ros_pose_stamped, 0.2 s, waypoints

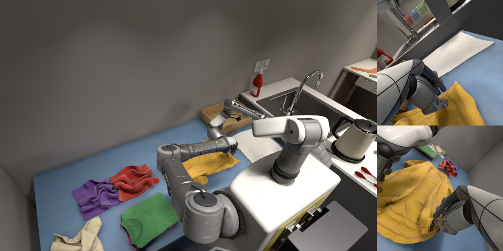R 672 -292 74, 0 9 -100, -1 100 9, 0, tips 18 48 133, 26 61 135, 6 58 134, -11 55 131. L 504 -293 70, 0 -9 -100, -1 100 -9, 14, tips 16 -35 134, 25 -66 135, 7 -66 135, -11 -66 132. Base. Camera -120 446 1081, 63 -42 -66, -52 -85 5
right_pose: {position: {x: 0.6719, y: -0.2918, z: 0.0740}, orientation: {x: 0.003, y: -0.999, z: -0.047, w: 0.002}}
right_gripper: {position: 0.0000}
right_thumb: {thumb_x: 0.0183, thumb_y: 0.0484, thumb_z: 0.1325}
right_index: {index_x: 0.0259, index_y: 0.0612, index_z: 0.1353}
right_middle: {middle_x: 0.0056, middle_y: 0.0581, middle_z: 0.1341}
right_ring: {ring_x: -0.0110, ring_y: 0.0547, ring_z: 0.1314}
left_pose: {position: {x: 0.5036, y: -0.2930, z: 0.0699}, orientation: {x: 0.004, y: -0.999, z: 0.048, w: 0.000}}
left_gripper: {position: 0.0140}
left_thumb: {thumb_x: 0.0160, thumb_y: -0.0355, thumb_z: 0.1344}
left_index: {index_x: 0.0247, index_y: -0.0657, index_z: 0.1353}
left_middle: {middle_x: 0.0067, middle_y: -0.0657, middle_z: 0.1352}
left_ring: {ring_x: -0.0109, ring_y: -0.0663, ring_z: 0.1315}
base: {forward: 0.0000, left: 0.0000, turn_left: 0.000}

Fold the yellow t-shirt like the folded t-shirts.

right_pose: {position: {x: 0.6719, y: -0.2920, z: 0.0739}, orientation: {x: 0.003, y: -0.999, z: -0.047, w: 0.002}}
right_thumb: {thumb_x: 0.0203, thumb_y: 0.0700, thumb_z: 0.1216}
right_index: {index_x: 0.0225, index_y: 0.0455, index_z: 0.1290}
right_middle: {middle_x: 0.0055, middle_y: 0.0520, middle_z: 0.1312}
left_pose: {position: {x: 0.5036, y: -0.2928, z: 0.0657}, orientation: {x: 0.004, y: -0.999, z: 0.044, w: -0.002}}
left_gripper: {position: 0.0186}
left_thumb: {thumb_x: 0.0150, thumb_y: -0.0315, thumb_z: 0.1344}
left_index: {index_x: 0.0247, index_y: -0.0697, index_z: 0.1353}
left_middle: {middle_x: 0.0066, middle_y: -0.0697, middle_z: 0.1352}
left_ring: {ring_x: -0.0109, ring_y: -0.0703, ring_z: 0.1315}
base: {forward: 0.0001, left: 0.0000, turn_left: 0.000}
